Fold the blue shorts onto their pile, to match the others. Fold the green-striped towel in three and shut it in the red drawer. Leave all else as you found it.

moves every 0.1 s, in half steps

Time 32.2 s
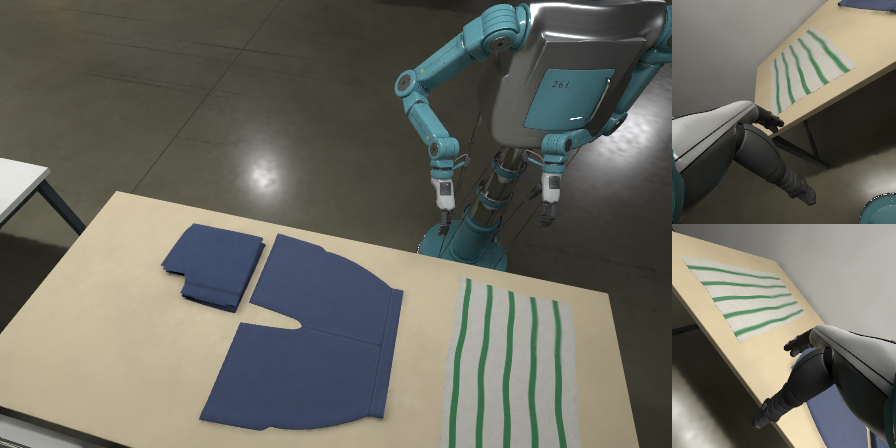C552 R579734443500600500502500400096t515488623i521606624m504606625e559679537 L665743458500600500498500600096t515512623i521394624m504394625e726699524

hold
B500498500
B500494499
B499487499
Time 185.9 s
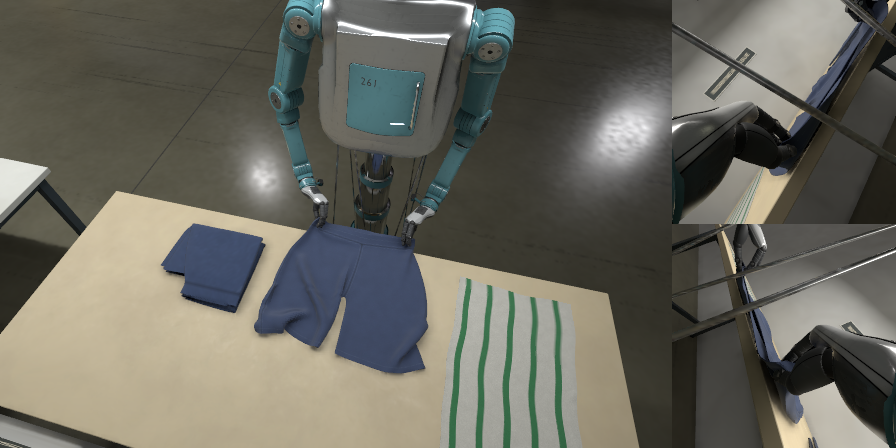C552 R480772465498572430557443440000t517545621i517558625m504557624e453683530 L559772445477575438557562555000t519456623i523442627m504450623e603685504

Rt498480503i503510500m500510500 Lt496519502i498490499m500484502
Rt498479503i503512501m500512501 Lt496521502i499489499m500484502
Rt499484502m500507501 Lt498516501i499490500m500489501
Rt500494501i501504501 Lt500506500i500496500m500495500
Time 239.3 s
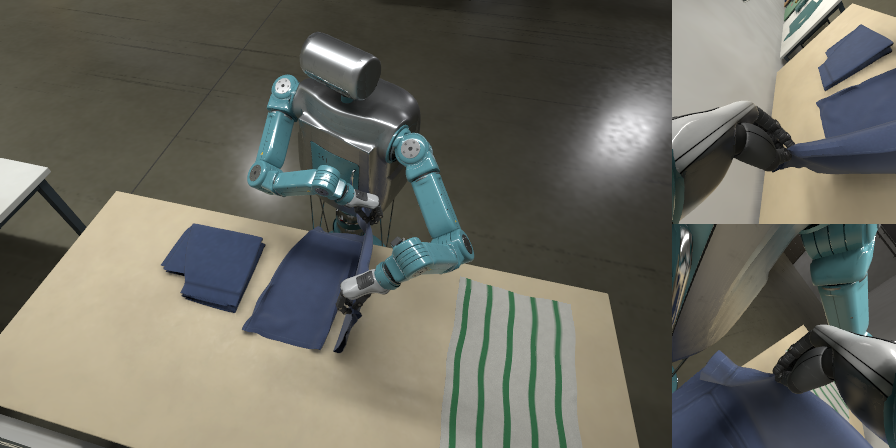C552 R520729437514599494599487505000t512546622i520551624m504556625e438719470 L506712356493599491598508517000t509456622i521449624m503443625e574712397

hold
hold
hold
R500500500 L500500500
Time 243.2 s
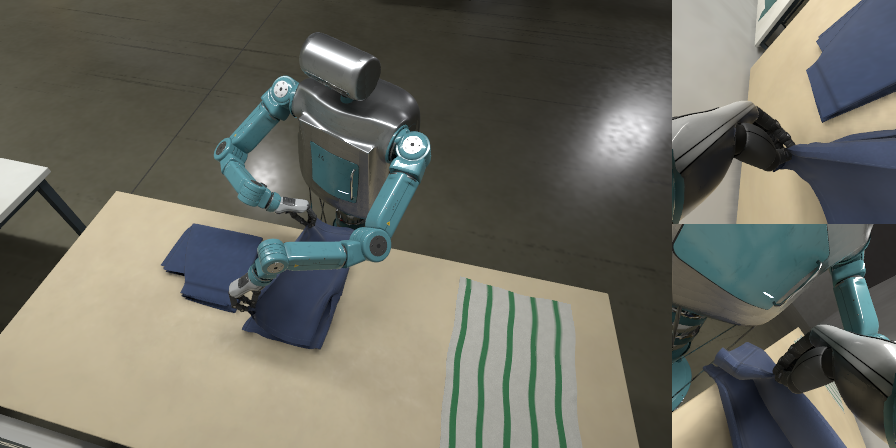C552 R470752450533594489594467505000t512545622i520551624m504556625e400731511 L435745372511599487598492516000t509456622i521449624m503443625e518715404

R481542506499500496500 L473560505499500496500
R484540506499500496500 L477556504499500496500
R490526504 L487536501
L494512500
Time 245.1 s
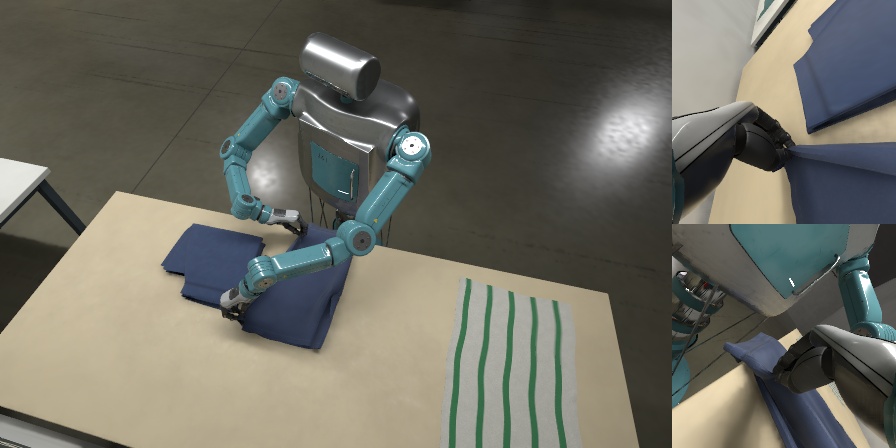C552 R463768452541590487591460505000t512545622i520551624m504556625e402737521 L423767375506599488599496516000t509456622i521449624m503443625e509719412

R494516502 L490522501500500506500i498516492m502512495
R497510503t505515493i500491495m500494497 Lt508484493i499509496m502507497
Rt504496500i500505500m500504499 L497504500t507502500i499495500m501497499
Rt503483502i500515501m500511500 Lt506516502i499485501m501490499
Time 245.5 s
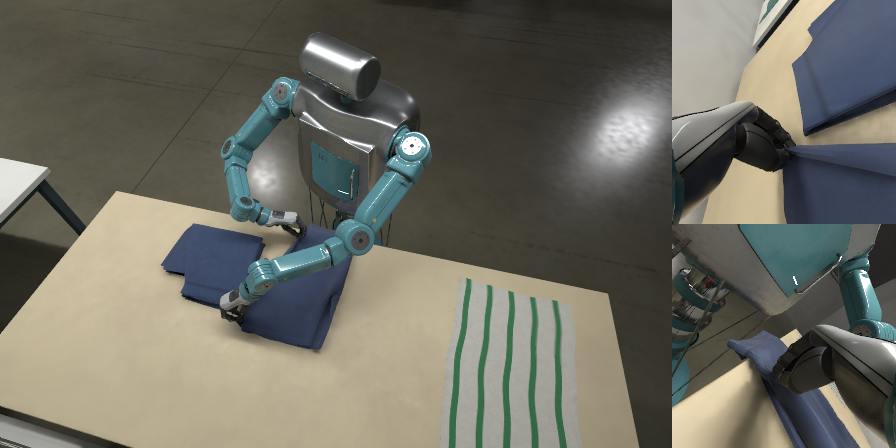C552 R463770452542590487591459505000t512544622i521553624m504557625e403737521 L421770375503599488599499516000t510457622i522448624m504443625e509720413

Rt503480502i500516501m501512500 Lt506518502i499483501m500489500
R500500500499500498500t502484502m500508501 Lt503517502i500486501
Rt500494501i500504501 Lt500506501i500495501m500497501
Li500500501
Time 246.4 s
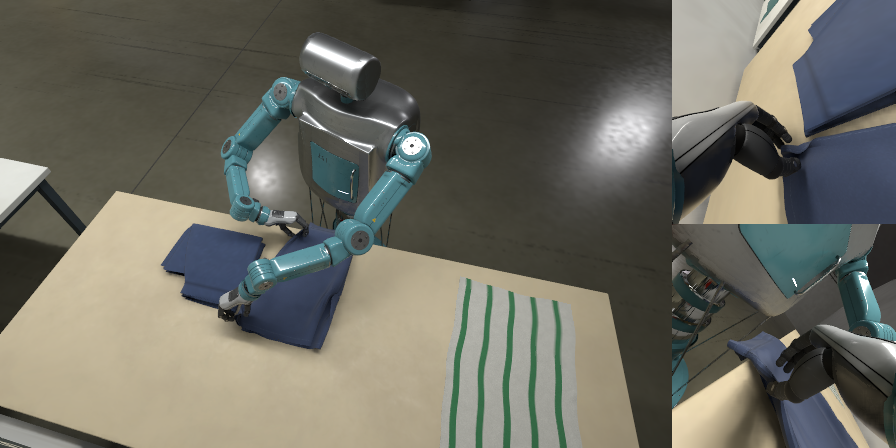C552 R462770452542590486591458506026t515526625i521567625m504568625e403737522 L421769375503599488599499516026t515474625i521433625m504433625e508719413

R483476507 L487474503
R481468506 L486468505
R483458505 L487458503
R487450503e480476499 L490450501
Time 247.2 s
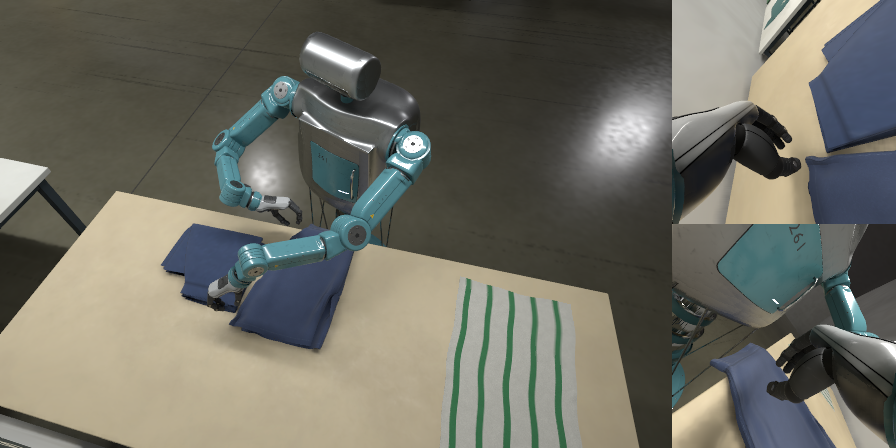C552 R458753454542590486591458506026t515526625i521567625m504567625e397731522 L417752376503599488599499516026t515474625i521433625m504433625e505712411

hold
R500500500
hold
B499500501
B493498505
B482494513
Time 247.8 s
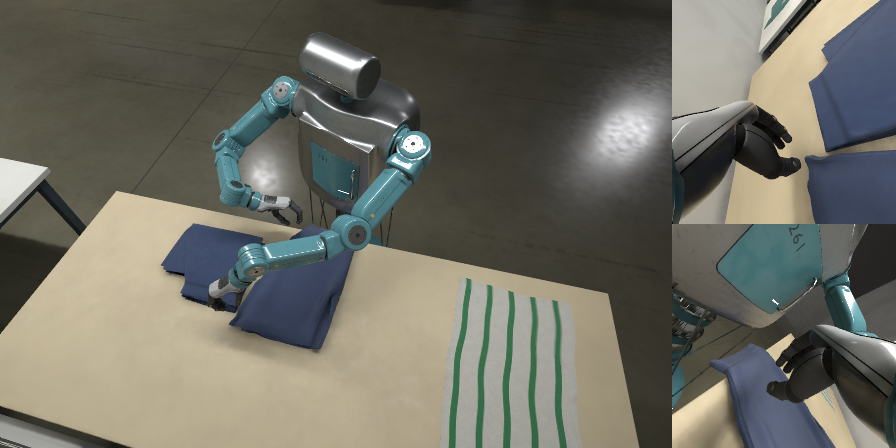C552 R458753454542590487591458506026t515526625i521567625m504567625e397731522 L418752376503599488599499517026t515474625i521433625m504433625e506712412

L503498503 B470490522
B460487529
B452485535
B446482540
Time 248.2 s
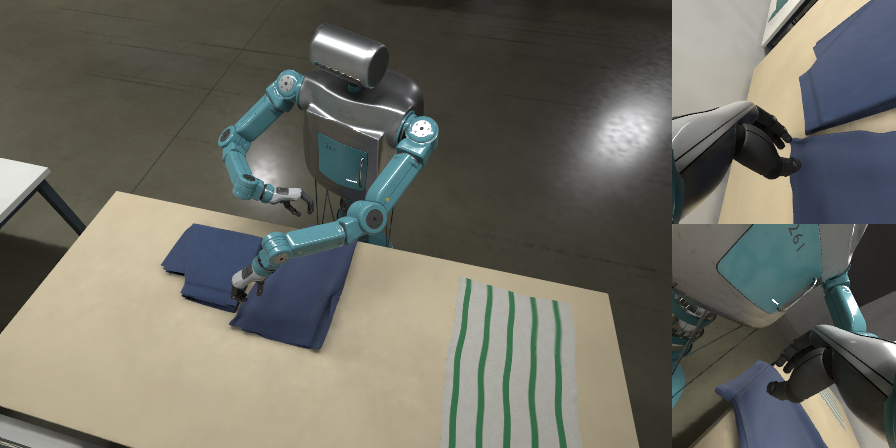C552 R469753466543590490590458514026t515526625i521567625m504567625e402731529 L436752385504599488597499525026t515474625i521433625m504433625e520712428

B441480544
B439479546
B438479546
B440480544
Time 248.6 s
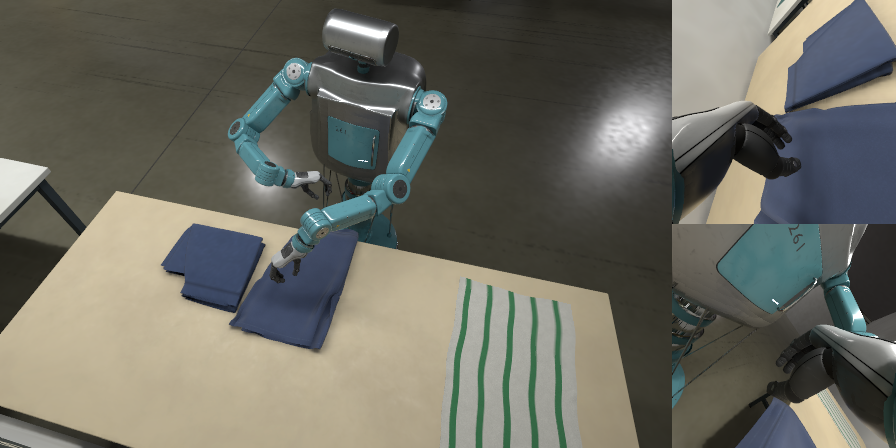C552 R484753487544590496587458526026t515526625i521567625m504567625e409731540 L462752403506599489593499538026t515474625i521433625m504433625e539712457

B444481541
B450483537
B457485532
B466489526
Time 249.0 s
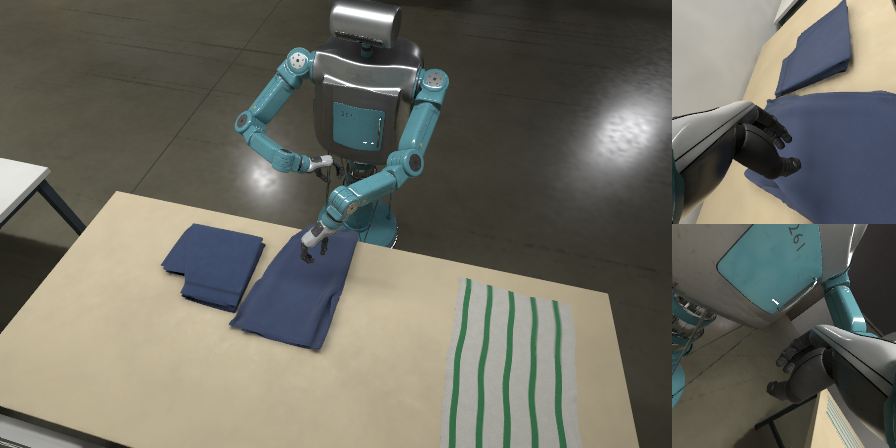C552 R493753505544590501584458535026t515526625i521567625m504567625e413731551 L480752419507599489588499547026t515474625i521433625m504433625e552712483

B477493518
B488496509
hold
hold
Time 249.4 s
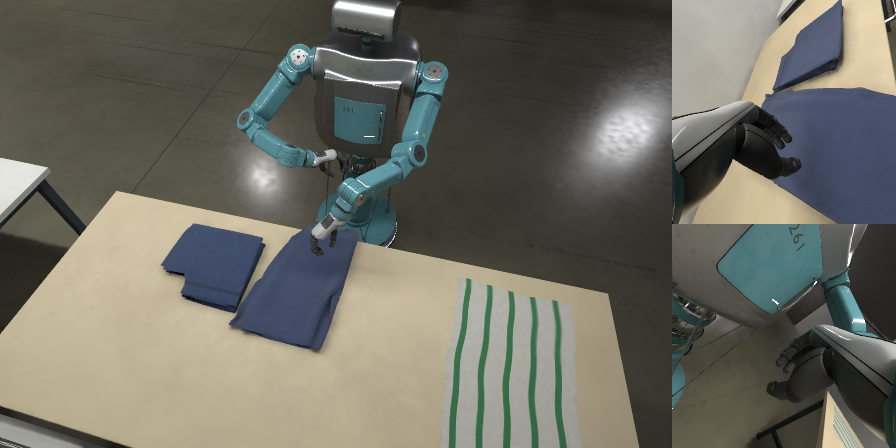C552 R496753513544590503582458539026t515526625i521567625m504567625e414731554 L487752426507599490586499551026t515474625i521433625m504433625e556712491

hold
hold
hold
hold
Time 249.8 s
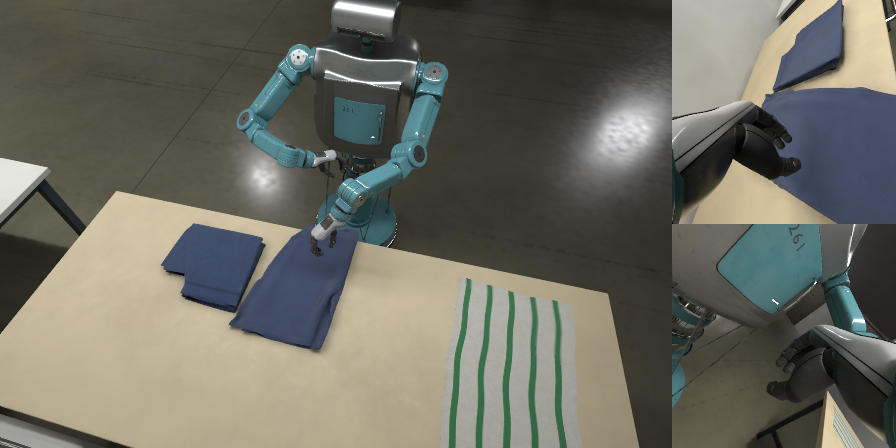C552 R496753512544590503582458539026t515526625i521567625m504567625e414731554 L487752426507599490586499551026t515474625i521433625m504433625e556712491

hold
hold
Re487482494
Re476464487
Re474454486
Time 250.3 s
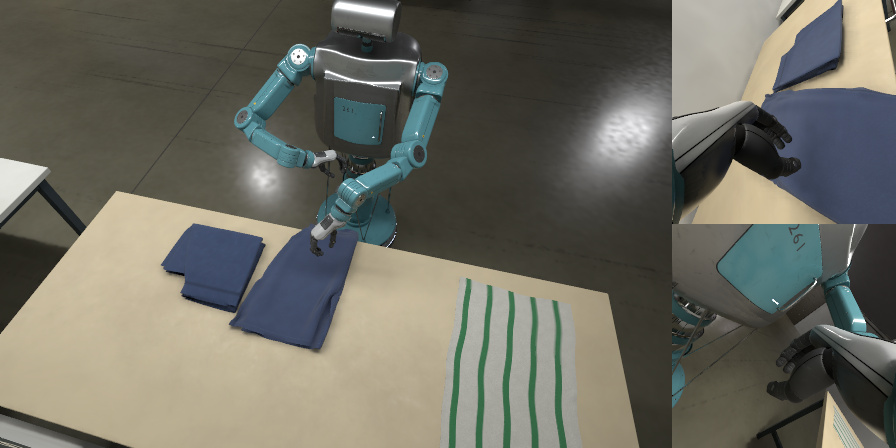C552 R496753513544590503582458539026t515526625i521567625m504567625e411727553 L487752426507599490586499551026t515474625i521433625m504433625e556712491

Re477454485
Re479454484
R496500499499506498500t500495500i500505500m500505500 L504502505499498503500t500505500i500495500m500495500
R486502497497520492500t500490500i500510500m500511500 L514500514493496509500t500510500i500490500m500490500
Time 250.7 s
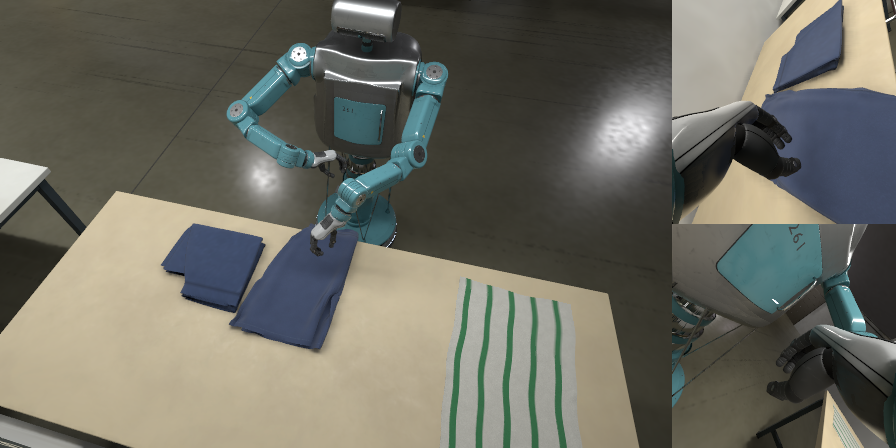C552 R496753512545590502583458537028t515525625i521568625m504568625e407719551 L487752426507599490586500552028t515475625i521432625m504432625e556713491

R480504497496530489500t500485500i500515500m500515500 L523500523488494515500t500515500i500485500m500485500
R477506496495534487500t500487500i500512500m500512500 L529500532488494515500t500512500i500488500m500488500
R475506494495534487500 L531502533488492515500
R474508492497534486500 L532502535489492517500
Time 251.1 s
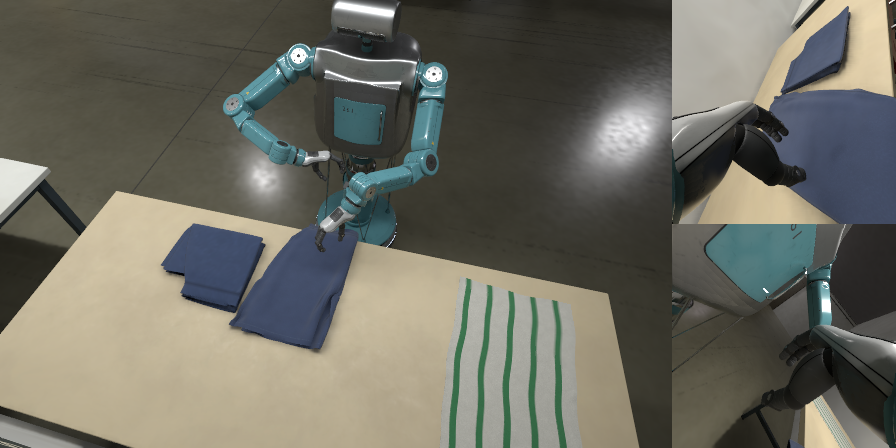C552 R491754511551585488585451519058t515510625i521583625m504583625e401720563 L492752431497598481582513555057t515489625i521417625m504417626e570726494

R471510491495534487500 L533502539489494517500
R470512487495534487500 L537502542488494515500
R470512487495534487500e487498552 L537504544488492515500
R472514487495534487500 L536504547486492516500
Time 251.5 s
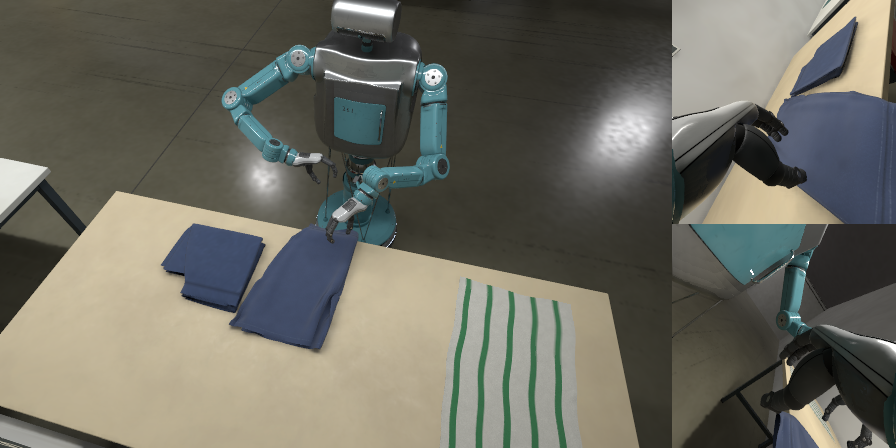C552 R485756508554579472582443499060t515509625i521584625m504584625e398720575 L499752440487595472577528558059t515490625i521416625m504416625e583736502

R474516486496534489500 L535504549488494515500
R477516485496534489500 L535504549488494515500
R479518482495536487500 L535506549488494515500
R483520483495536487500 L534506552489492517500
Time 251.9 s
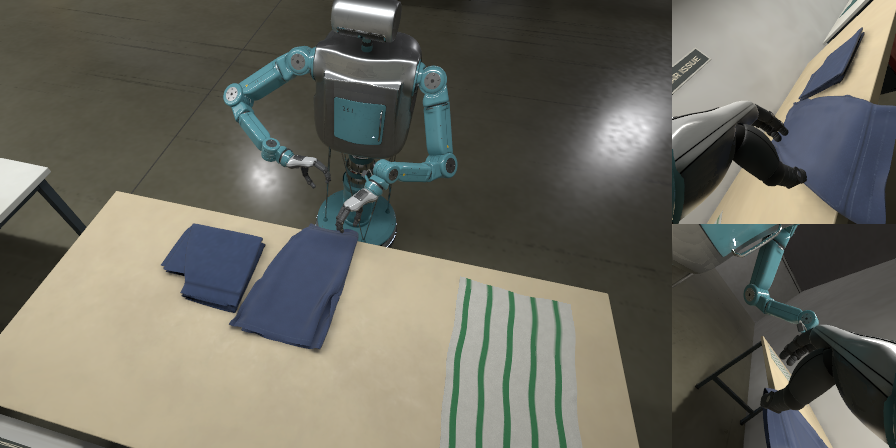C552 R481758504553574459576437483060t515509625i521584625m504584625e398723585 L506753449479591463571540558059t515490625i521416625m504416625e594745514

R487520481495534487500 L532506552487492517500
R491520482496534489500 L529508551486492516500
R493522481496534489500e535544538 L528512554488494515500
R497522480495534487500e546552539 L527518556488494515500
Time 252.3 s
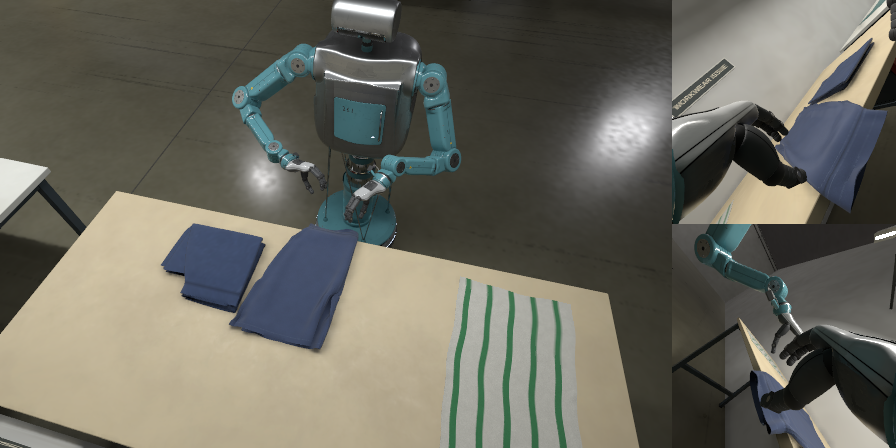C552 R477763499546567442562429466060t515509625i521584625m504584625e404732593 L513754461469583453561555557059t515490625i521416625m504416625e602751530

R496524478495536487500 L526526559488492515500
R497526480496536489500 L523534558486492516500
R497526480496536489500 L518540551486492516500
R499524479496534489500 L514544539488492515500
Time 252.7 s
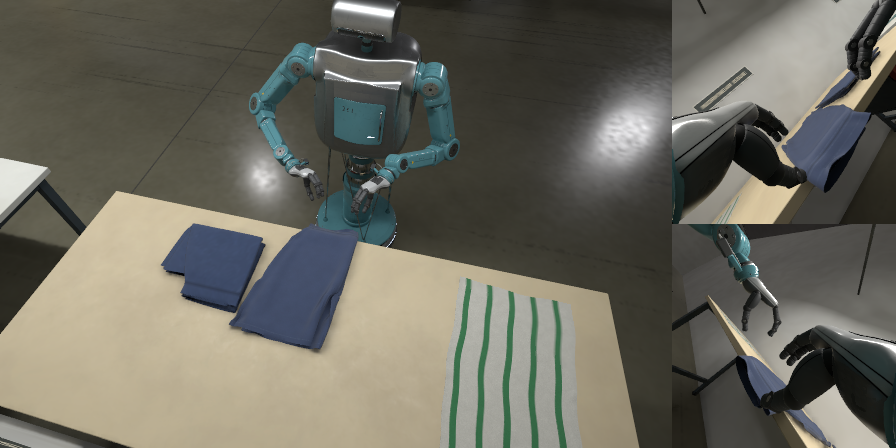C552 R476768494536562430544423455060t515509625i521584625m504584625e419744602 L517760472463574444551567554059t515490625i521416625m504416625e606756553

R501524478496534489500 L510544526488492515500
R501524480495536487500 L505542513486492516500
R502524482495536487500 L502540506486494516500
R503522484496536489500 L501540504488494515500
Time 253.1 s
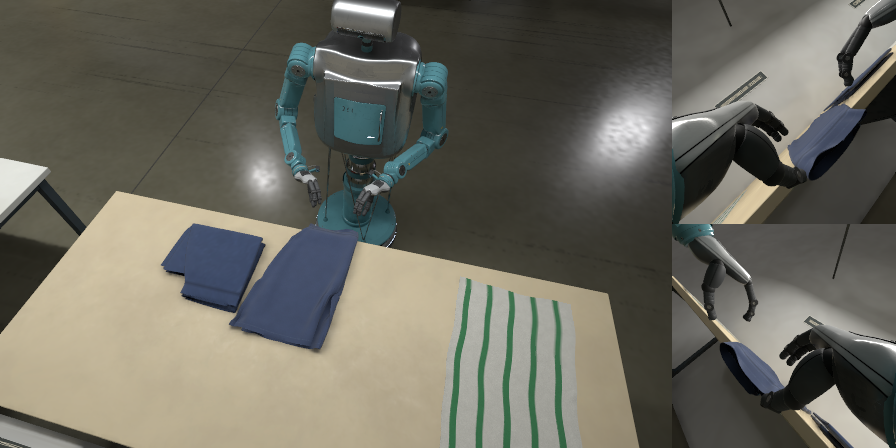C552 R476773490522557421524418448060t515509625i521584625m504584625e444755609 L518769476458564436540577550059t515490625i521416625m504416625e597757572

R503520484496534489500 L501540502488492515500
R503518486496534489500e637506502 L501538502487492517500
R505512490497528491500e609498495 L501530502490494514500
R502506495498516494500e558496496 L500516500
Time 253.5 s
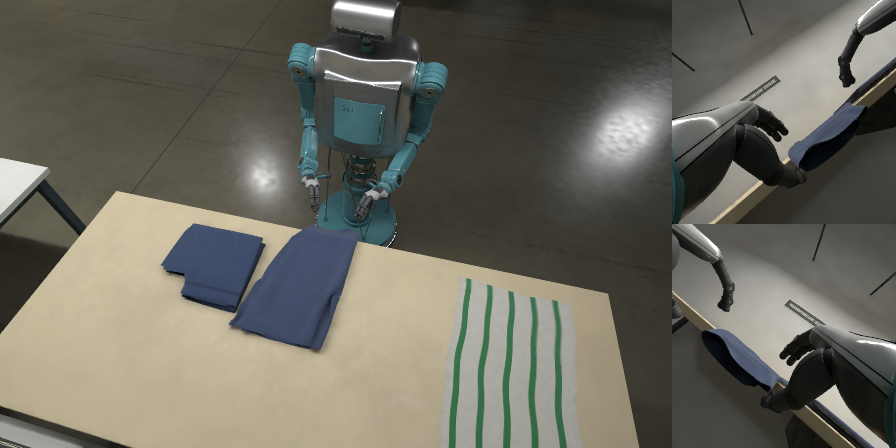C552 R476776487507553416506415447060t515509625i521584625m504584625e470757609 L519776476455554429529584545059t515490625i521416625m504416625e583756581

hold
hold
hold
hold
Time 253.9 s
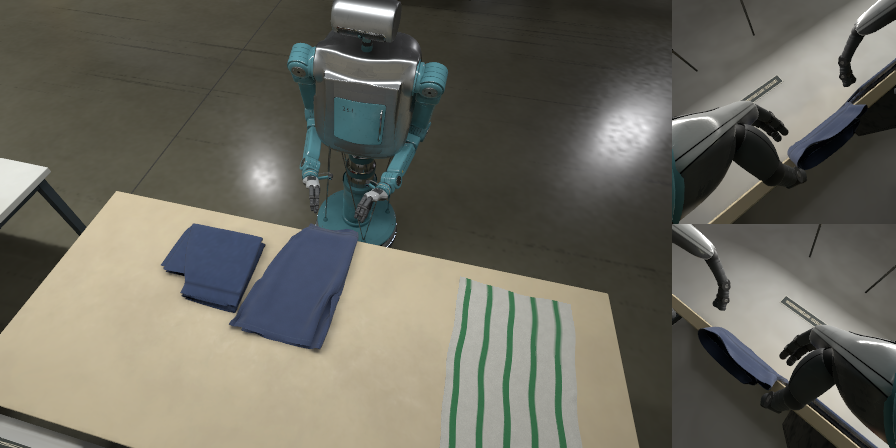C552 R476777487506553415504415447060t515509625i521584625m504584625e473757609 L519777476455553428528585545059t515490625i521416625m504416625e582756581

Le512502493
Le523502487
Le525502487
Le523502487
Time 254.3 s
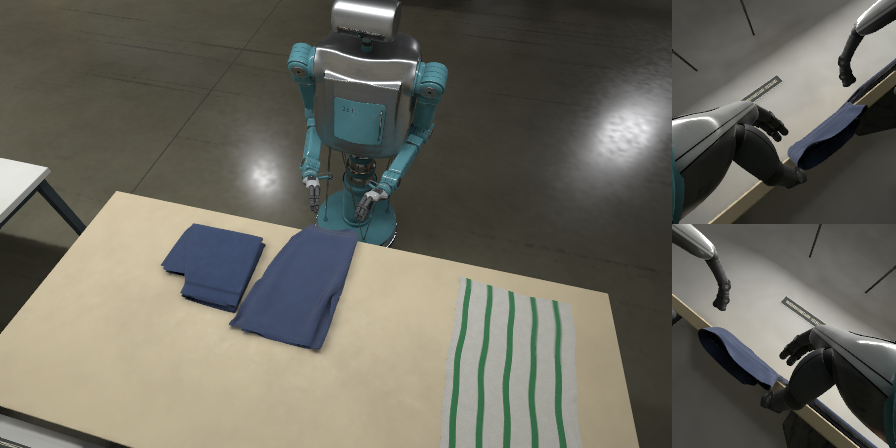C552 R476776487506553415504415447060t515509625i521584625m504584625e473757609 L519777476455553428528585545059t515490625i521416625m504416625e586757579

Le521502488
Le521500486
Le521500486
Le522500486
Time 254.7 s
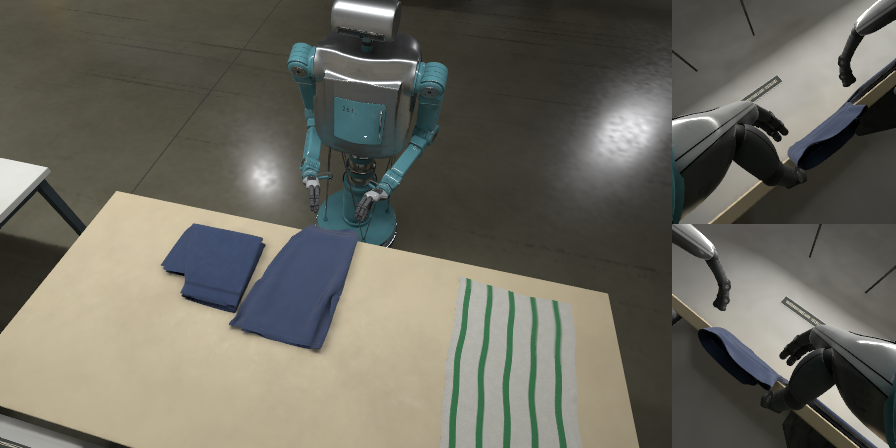C552 R476776487506553415504415447060t515509625i521584625m504584625e473757609 L519777476455553428528585545059t515490625i521416625m504416625e590757576

Le524500483
L500498500498500501500e523500481
Le525500480
Le527500475
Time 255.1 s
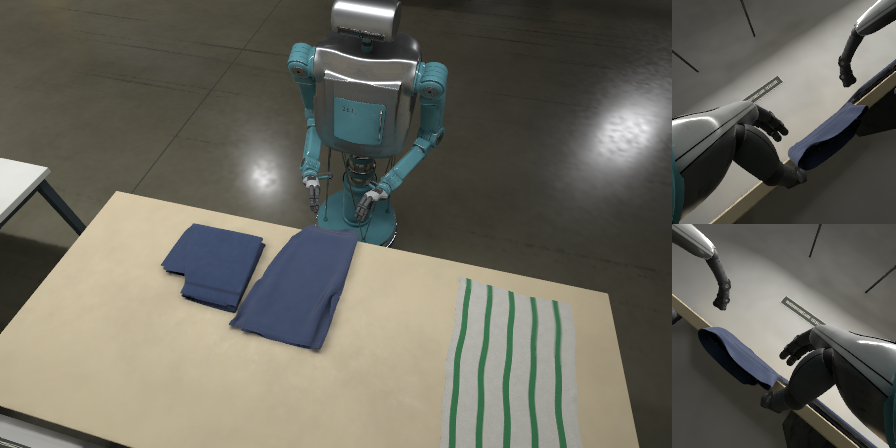C552 R476776486506553415504415447060t515509625i521584625m504584625e473757609 L519776476455553428528585545059t515490625i521416625m504416625e595757572

Le530498472
Le525498476
L500502500
Re487500500
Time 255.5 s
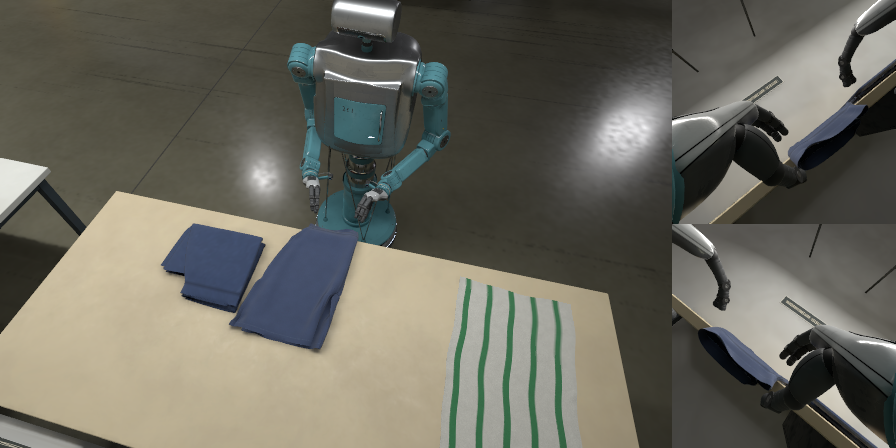C552 R476776486506553415504415447060t515509625i521584625m504584625e472757609 L519777476455553428528585545059t515490625i521416625m504416625e600757568

R501502497496498499500t500495500i500506500m500506500 L497504499496500501500t500505500i500496500m500496500
R502510493487496498500t500493500i500507500m500508500 L496510495488500509500t500508500i500493500m500493500
R503516490480494497500i500506500m500506500e507508472 L497516491481500513500
R504520488475492496500e493510464 L496518489478500514500m500496500
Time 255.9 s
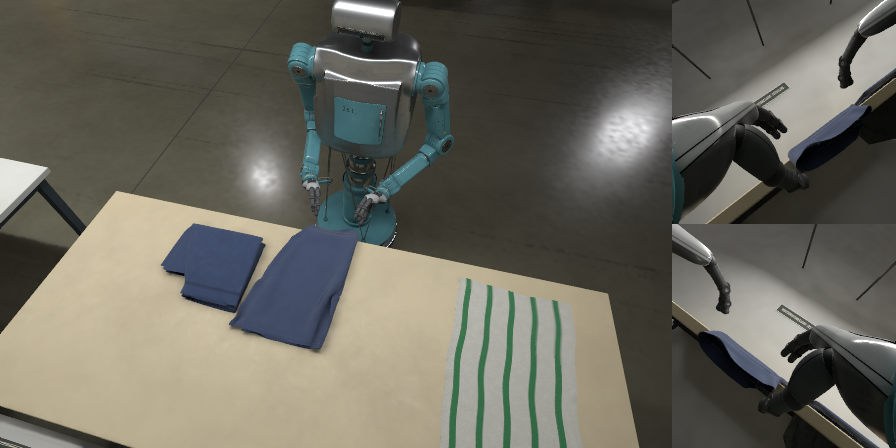C552 R476778485509545411504411455072t515503625i521590625m504591625e472757606 L518778475452545424523589538071t515497625i521410626m504410626e602757561

R503520484475492496500e484512457 L491520488477500513500
R501520480475494496500e484510449 L488520485477500513500
R503516478475492496500e483508442 L489518481478500514500
R504512475476492498500e483506436 L488512479478500514500
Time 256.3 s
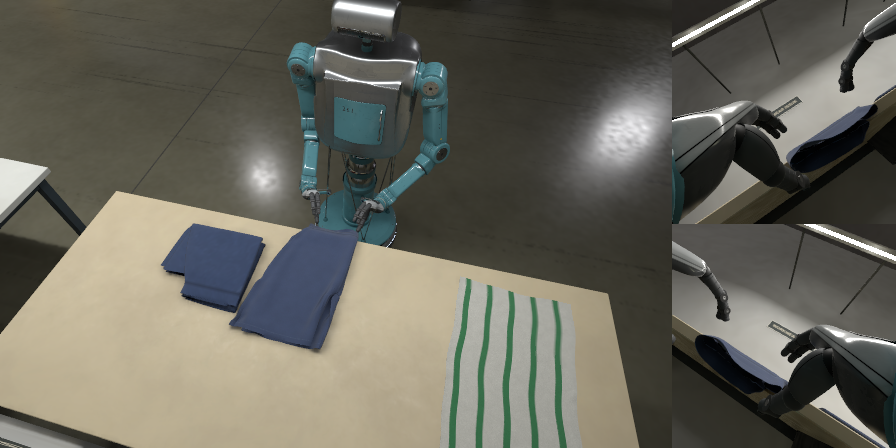C552 R477781481516525405503403475074t515502625i521591625m504591625e469760596 L516782471449523418512597520074t515498625i521409625m504409626e596758550

R505510473478492497500e481504430 L486508478479500514500
R504508471477492496500e483500423 L486508478479500514500
R502504470482494496500 L485506476483500511500
R504502469 L485502476491500505500
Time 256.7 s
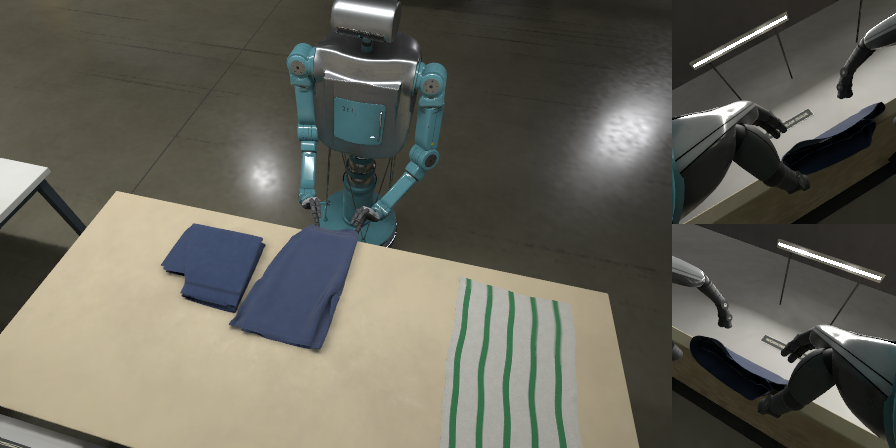C552 R478782474520511403502401490074t515502625i521591625m504591625e466760580 L512782466447507416504600506074t515498625i521409625m504409626e584758541

R504502471498500501500 L485500476
R505502473 L487502475
R505500473 L487500475500500500500
R503500473 L487500477
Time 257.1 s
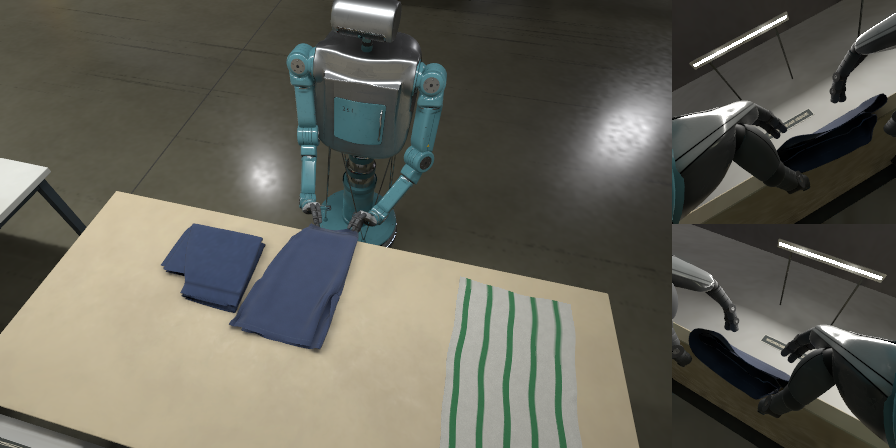C552 R479782469520510403502401490074t515502625i521591625m504591625e466758572 L510782461447507416503600506074t515498625i521409625m504409626e578757536

R503500478 L489500481
R503500480 L490502484
R503500484 L491500488
L495500493
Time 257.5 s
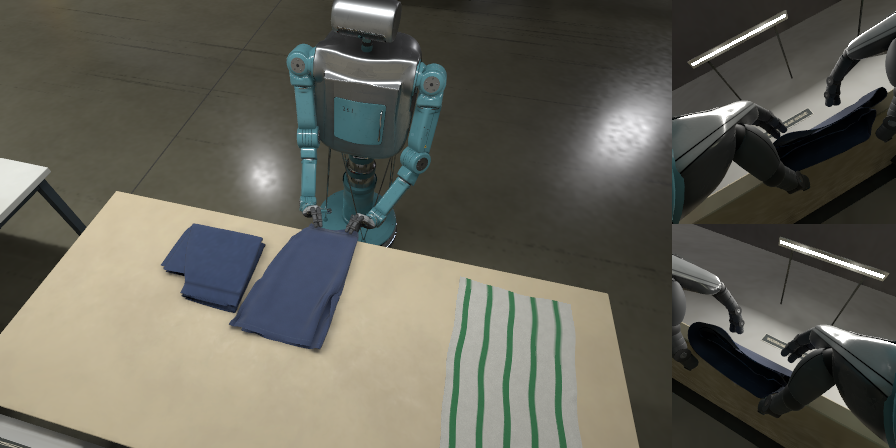C552 R480782465520510403502401490074t515502625i521591625m504591625e467757567 L507782458447507416503600506074t515498625i521409625m504409626e574756533

hold
R500500500
hold
R499498498t500494500i500506500m500506500 L500498500t500506500i500494500m500494500
R500492494t500493500i500507500m500507500 L499492496t500507500i500493500m500493500
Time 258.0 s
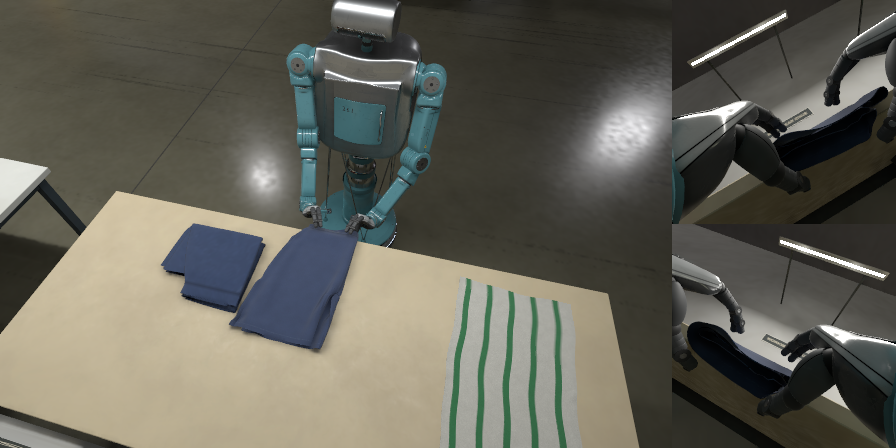C552 R479782464520511403502401490077t515500625i521593625m504592625e467757567 L507782458447507416503600506077t515500625i521408626m504407626e574756533

R499490485 L498490488i500494500
R497494475 L496494478
R494498470 L494498470
R493500469 L491502469
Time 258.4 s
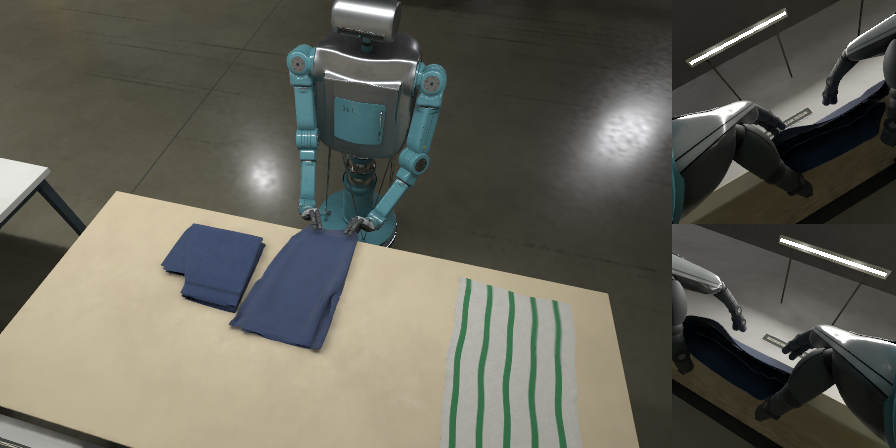C552 R479781459520511403502401490088t515495625i521598625m504598625e466756562 L507781453447507416503600506088t515505625i521401626m504402626e572755530

R493498475 L491498476
R495492487 L496490489
R500488500 L500486500
R504484511 L504484511
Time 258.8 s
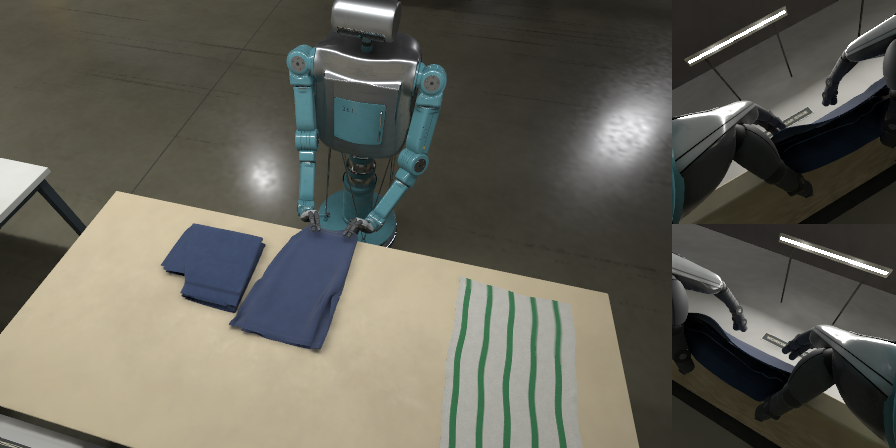C552 R478779457520511403502401490088t515495625i521598625m504598625e466754559 L506779451447507416503600506088t515505625i521401626m504402626e571754528

R506484521e500516547 L506484521
R505484526e499516549 L508484527
R505484526 L507484525
R505482519 L505484519
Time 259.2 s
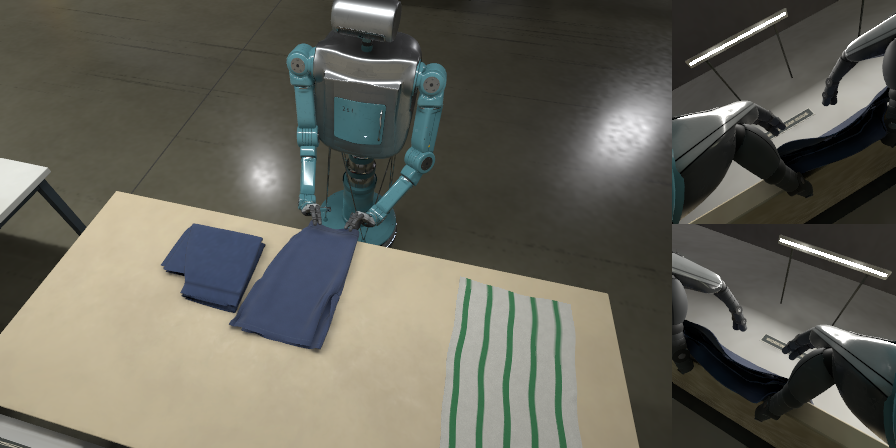C552 R479775462520511403502401489088t515495625i521598625m504598625e466758569 L507775456447507415504600506088t515505625i521401626m504402626e578756534

R505480513 L502480512
R503476508 L502476506
R501478504 L501478504e522500503
L501488502
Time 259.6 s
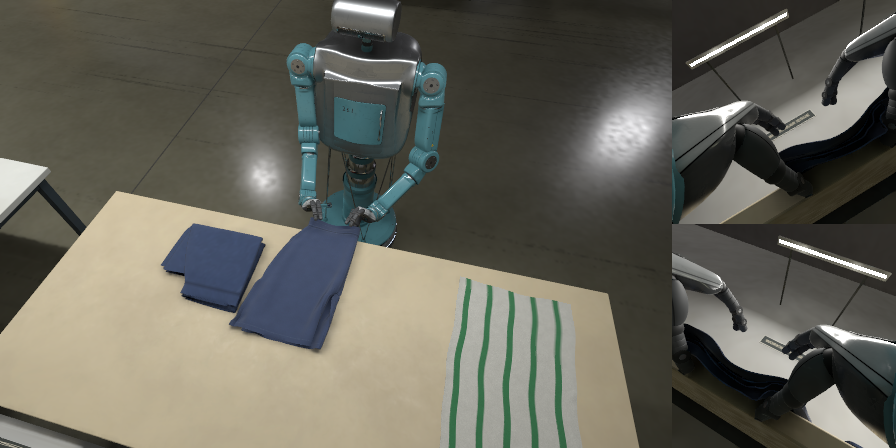C552 R480771463520511403502401490088t515495625i521598625m504598625e467759575 L507771457447507415504600506088t515505625i521401626m504402626e583757536

hold
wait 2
Rt500504500i500497500m500497500 Lt500496500i500503500m500503500
R501502502t500506501i500496501m500498500 L500504500t501494501i500504501m500502500
R501504502t500501500i500498500 Lt500499500i500501500
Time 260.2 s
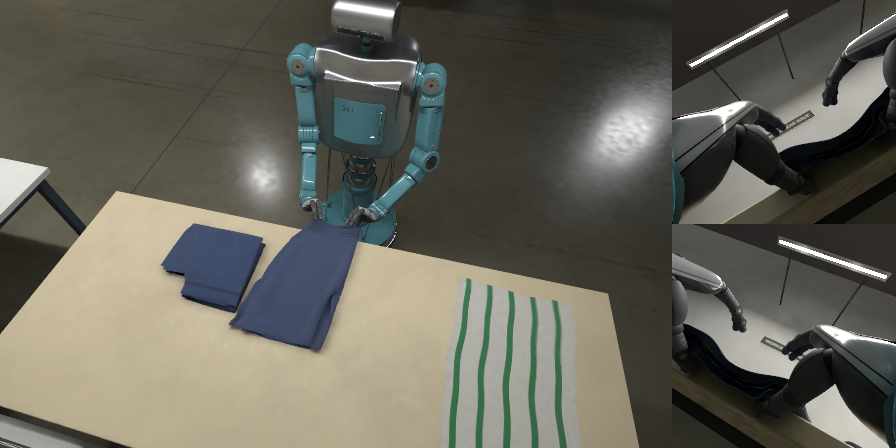C552 R480771463520511403502401490084t515497625i521596625m504596625e467759575 L507771457447507415503600506085t515503625i521403626m504403626e583757536

R499506503t500502500i500496500m500495500 L500504500t500498500i500503500m500505500
R500506500t500501499 L500504500t500499499i500502499
R500506500t500505500i500496500m500495500 L500506500t500495500i500505500m500505500
R500504500t500508500i500496500m500495500 L500506500t500492500m500505500
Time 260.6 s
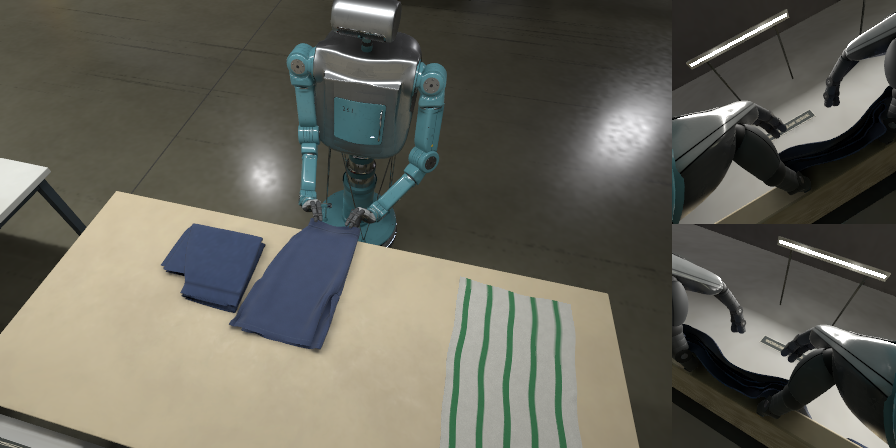C552 R480772464520511403502401490077t515500625i521592626m504592625e467759574 L507772457447507415503600506078t515500625i521407626m504408625e583757535

R500504500t500506500i500496500m500495500 L501504502t500494500i500507500m500505500
R500504500t500508500i500496500m500495500 L501504502t500492500i500508500m500505500
R500506500t500504500i500494500m500495500 L500506500t500496500i500504500m500505500
R500506500i500496500m500495500 L500506500i500504500m500505500
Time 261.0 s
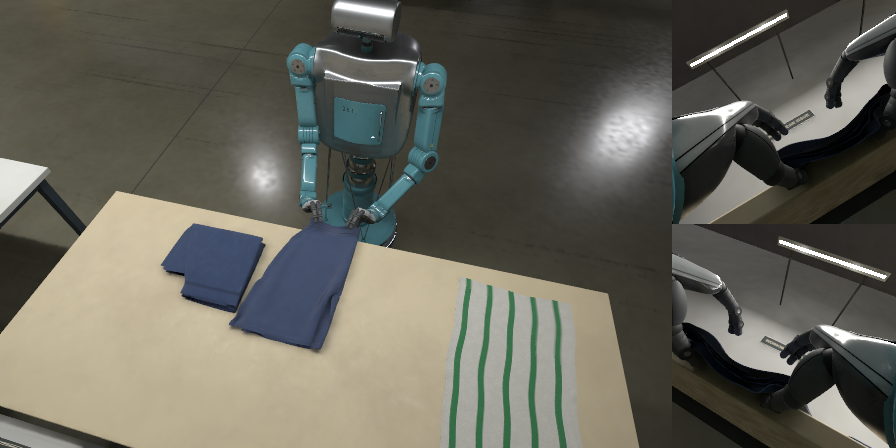C552 R480773464520511403502401490063t515508625i521587626m504586625e467759574 L508773457447507415503600506062t515492625i521415626m504414626e582757535

R500504500t500505500i500494500m500495500 L500504500t500495500i500504500m500505500
R500504500t500508500m500495500 L500504500t500492500m500505500
R500504500t500510500i500495500m500495500 L500506500t500490500i500504500m500505500
R500506500t500503500i500495500m500495500 L500506500t500497500i500505500m500505500
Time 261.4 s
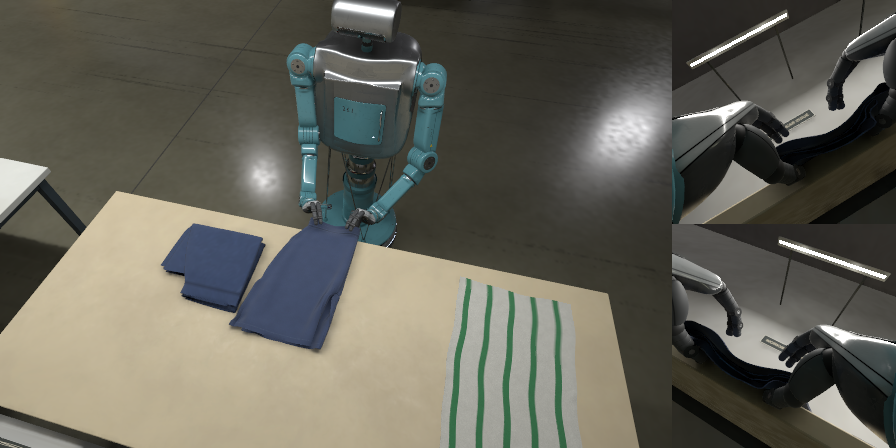C552 R480774464520510403502401490048t515516625i521580626m504579625e467759573 L508774457447507415503600506049t515484625i521420626m504421626e581757535

R500506500t500503500i500495500m500495500 L500504500t500497500i500507500m500505500
R501504502t500504500i500494500m500495500 L500504500t500496500m500506500
R501504502t500507500i500494500m500495500 L500506500t500493500i500506500m500506500
R500506500t500505500i500494500m500495500 L500506500t500495500i500506500m500506500
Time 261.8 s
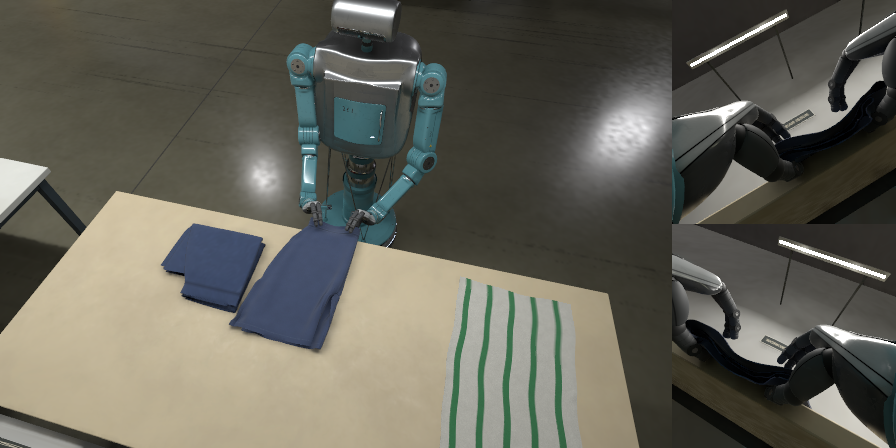C552 R480775464520511403502401490037t515521625i521572626m504572625e467759573 L508775457447507415503600506037t515479625i521427626m504428626e580757535

R500506500t500505500i500494500m500495500 L500504500t500495500i500506500m500506500
R500504500t500506500i500494500m500495500 L500504500t500495500i500506500m500506500
R500504500t500506500i500494500m500495500 L501504502t500494500i500506500m500506500
R500504500t500506500i500494500m500495500 L501506502t500494500i500507500m500506500
